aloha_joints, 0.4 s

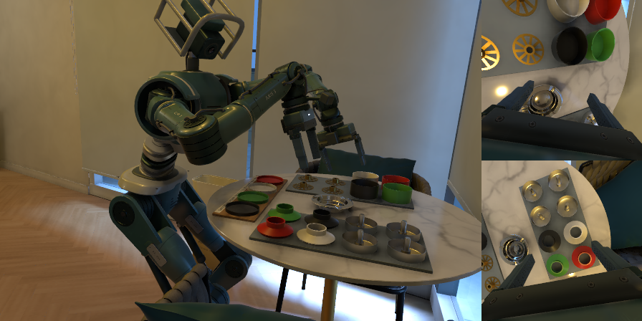R joints 79 50 -57 118 76 -109 67, 452 -224 946, 34 -4 -94, -13 -99 0, 110. L joints 109 21 -109 95 -95 71 -32, 532 57 876, 38 1 -93, 88 -31 36, 104. Torso joints 265. Base. Camera 556 -1164 1159, -28 93 -24, 95 30 4
[1.902, 0.369, -1.903, 1.665, -1.663, 1.233, -0.559, 0.94, 1.384, 0.880, -0.992, 2.066, 1.323, -1.894, 1.173, 1.00, 0.265, 0.000, 0.000, 0.000]

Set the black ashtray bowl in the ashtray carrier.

[1.813, 0.337, -1.824, 1.143, -1.342, 1.448, -1.421, 0.94, 1.384, 0.879, -0.993, 2.065, 1.323, -1.895, 1.173, 1.00, 0.265, 0.000, 0.000, 0.000]
